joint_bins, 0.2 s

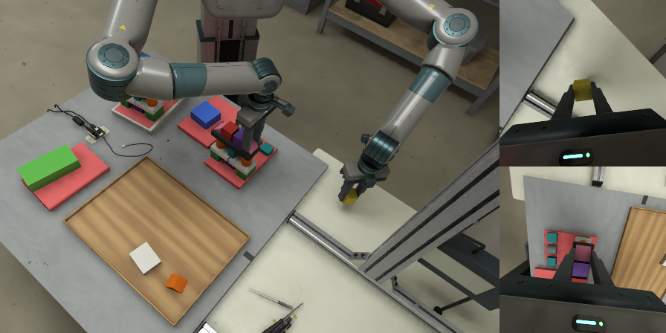R joints 81 21 -100 117 -104 82 58, 467 -32 188, 0 -1 -100, 63 -77 0, 38. L joints 86 35 -124 86 -92 53 -130, 632 272 66, 1 0 -100, 5 100 0, 38. Torso joints 816. Base. Camera 1087 -263 1015, -53 21 -82, 21 97 11

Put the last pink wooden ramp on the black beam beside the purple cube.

128 128 125 127 127 125 128 55 128 128 128 128 128 128 128 0 128 128 128 128
